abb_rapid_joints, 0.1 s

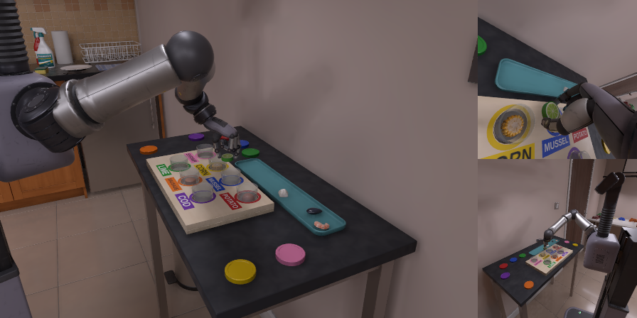R joints 123 38 49 115 75 85 -50, 483 -169 939, 1 0 -100, 53 -85 1, 18, tips 13 18 104, 13 61 106, 5 37 57, -8 35 51. Torso joints 757. Base. Camera -124 -900 1336, 61 69 -40, 74 -67 -2
MoveAbsJ [122.8,38.1,48.5,114.9,75.3,85.2,-49.5], vmax, fine, tool0;
g_MoveTo 18.1;
Set_thumb [13.0,17.9,104.3];
Set_index [12.9,60.6,105.5];
Set_middle [5.5,36.6,57.4];
Set_ring [-8.1,34.6,51.0];
Set_torso [757.4];
Set_base [0.0,0.0,0.0];

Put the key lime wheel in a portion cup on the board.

MoveAbsJ [122.6,32.9,52.9,124.0,74.6,85.5,-46.6], vmax, fine, tool0;
g_MoveTo 3.2;
Set_thumb [13.6,23.1,103.6];
Set_index [13.5,55.6,104.7];
Set_middle [5.5,36.6,57.3];
Set_base [-0.1,0.0,0.0];
